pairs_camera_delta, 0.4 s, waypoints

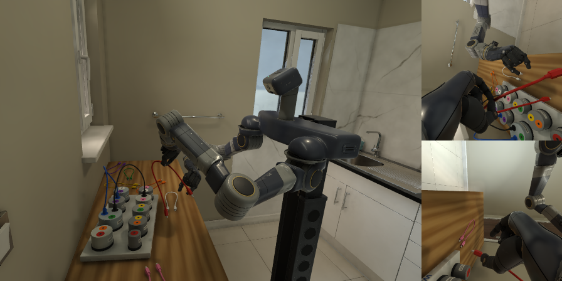R -115 219 1031, -50 76 -43, 72 9 -68, 24, tips 15 20 124, 15 74 125, 6 44 74, -10 41 66, -21 39 60. L -173 95 902, -48 79 37, -34 22 -91, 0, tips 17 -43 107, 18 -56 109, 6 -45 63, -10 -43 56, -22 -42 51. Base. Camera 1504, 6 -96 -26

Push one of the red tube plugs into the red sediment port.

R: position x=-16 y=-8 z=-34 rotation rx=-0.3 ry=+5.6 rz=-2.6 grip=+1 thumb thumb_x=+0 thumb_y=+0 thumb_z=+0 index index_x=+0 index_y=+0 index_z=+0 middle middle_x=+0 middle_y=+0 middle_z=+0 ring ring_x=+0 ring_y=+0 ring_z=+0 little little_x=+0 little_y=-1 little_z=-1 | L: position x=+0 y=+0 z=+0 thumb thumb_x=+6 thumb_y=-25 thumb_z=-23 index index_x=+6 index_y=+26 index_z=-21 middle middle_x=+0 middle_y=+0 middle_z=+0 ring ring_x=+0 ring_y=+0 ring_z=+0 little little_x=+0 little_y=+0 little_z=+0 | base forward=+0 left=+0 turn_left=+0.0
